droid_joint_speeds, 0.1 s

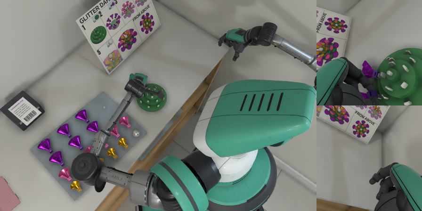R joints 105 103 -66 137 -92 80 -143, 388 -332 1032, -1 -1 -100, 100 -1 -1, 52, tips 15 1 125, 15 92 126, 6 43 74, -10 40 66, -22 39 59. L joints 77 40 -73 110 56 -64 19, 521 22 848, 8 7 -99, -66 75 0, 2, tips 15 -35 124, 16 -59 125, 7 -45 63, -10 -42 56, -22 -42 51. Torso joints 189. Camera 27 384 1938, 31 -32 -89, -59 -80 8

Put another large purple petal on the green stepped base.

[0.00, 0.00, 0.00, 0.00, 0.00, 0.00, 0.00, 0.46, 0.000, 0.000, 0.000, 0.000, 0.000, 0.000, 0.000, 0.000, 0.000, 0.000, 0.000, 0.000, 0.000, 0.000, 0.000, -0.03, 0.00, -0.01, -0.01, -0.03, 0.03, 0.00, 1.00, 0.000, 0.000, 0.000, 0.000, 0.000, 0.000, 0.000, 0.000, 0.000, 0.000, 0.000, 0.000, 0.000, 0.000, 0.000, 0.000]
